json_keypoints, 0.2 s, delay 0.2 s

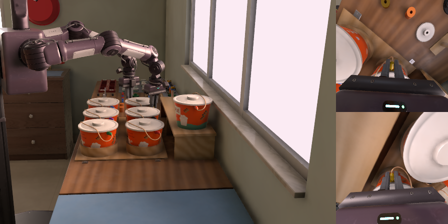R 652 -136 122, -2 12 -99, -98 -20 0, 12. L 610 72 120, 0 0 -100, 98 20 0, 12. Base. Camera -245 -1814 644, 49 83 -28, 86 -50 2
{"right": {"points": [654.7, -150.4, 240.7, 667.3, -132.7, 121.6, 636.4, -139.2, 121.6]}, "left": {"points": [610.3, 72.7, 240.1, 625.9, 75.5, 120.1, 595.0, 69.1, 120.0]}, "base": [0.0, 0.0, 0.000]}

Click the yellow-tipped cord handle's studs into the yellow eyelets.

{"right": {"points": [654.3, -146.0, 240.4, 664.9, -128.6, 121.4, 637.9, -134.2, 121.4]}, "left": {"points": [611.5, 67.9, 240.3, 625.1, 70.3, 120.3, 598.1, 64.8, 120.3]}, "base": [-0.1, -0.1, 0.000]}
